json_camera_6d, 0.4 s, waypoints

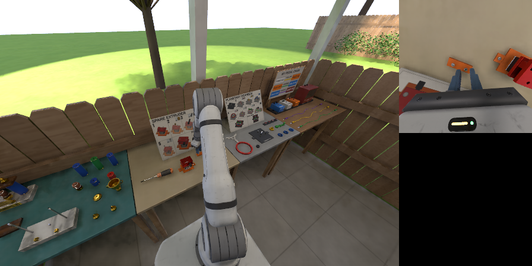R -5 129 968, 0 77 64, -56 53 -64, 21. Base. Camera 768, 0 -76 -65
{"arm": {"position": [-0.005, 0.129, 0.968], "rotation": [0.826, 0.362, -0.431, -0.563, 0.528, -0.636], "gripper": 0.021}, "base": [0.000, 0.000, 0.000]}

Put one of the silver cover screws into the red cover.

{"arm": {"position": [-0.007, 0.142, 0.978], "rotation": [0.826, 0.362, -0.432, -0.563, 0.528, -0.636], "gripper": 0.021}, "base": [0.000, 0.000, 0.000]}
